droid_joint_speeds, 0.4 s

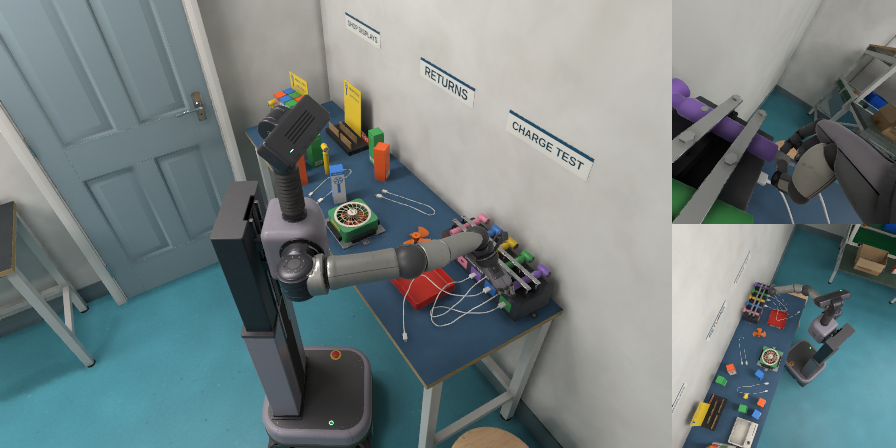R joints 95 -4 54 50 76 75 -44, 652 -10 110, 29 10 -95, 36 -93 1, 1, tips 11 30 90, 15 50 93, 6 37 52, -8 36 47. Torso joints 774. Base. Camera 285 -910 1260, -10 72 -69, 99 6 -9

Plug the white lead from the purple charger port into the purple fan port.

[0.07, 0.09, -0.05, 0.23, -0.07, -0.05, 0.04, 1.00, -0.019, -0.064, 0.051, -0.020, 0.072, 0.066, 0.000, 0.000, 0.000, 0.000, 0.000, 0.000, 0.000, 0.000, 0.000, 0.000]
